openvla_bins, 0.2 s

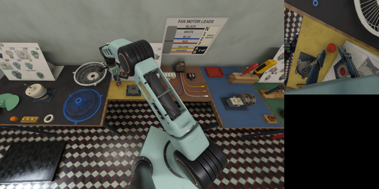R -208 -114 803, 0 51 86, -64 -66 39, 52. Camera 681, 0 -51 -86

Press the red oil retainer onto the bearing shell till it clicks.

127 133 135 128 128 128 97
